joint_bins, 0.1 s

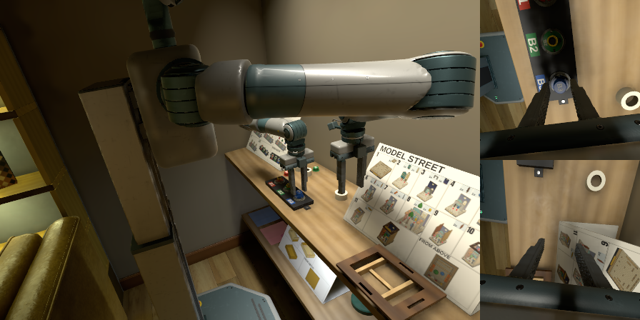R joints 87 32 -110 110 79 -71 -10, 538 -138 158, 0 0 -100, 100 0 0, 61. L joints 49 27 -80 113 -128 95 -5, 451 72 58, 0 0 -100, 100 6 0, 41. Torso joints 831. Base. Camera 21 -786 652, 21 89 -41, 95 -29 -14

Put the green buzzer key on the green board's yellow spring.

126 126 128 129 126 128 134 121 132 134 128 133 132 129 119 81 128 128 128 128
